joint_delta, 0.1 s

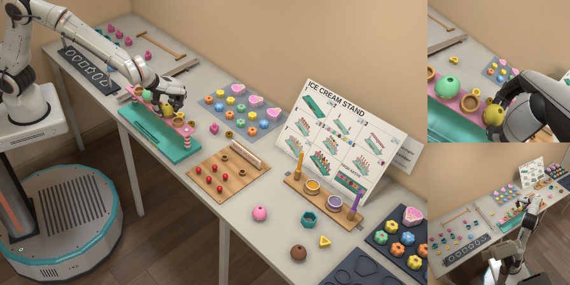R joints 44 20 100 28 57 -100, 565 -306 152, -2 2 -100, 96 27 -1, 43, tips 22 31 176, 34 97 178, 9 93 178, -14 61 80, -31 60 72. Torso joints 482. Base. Camera 189 -1514 1204, 30 64 -70, 90 -43 0

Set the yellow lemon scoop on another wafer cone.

R500500500500500500486t501506499i500497499m500497499r500500500l501500500
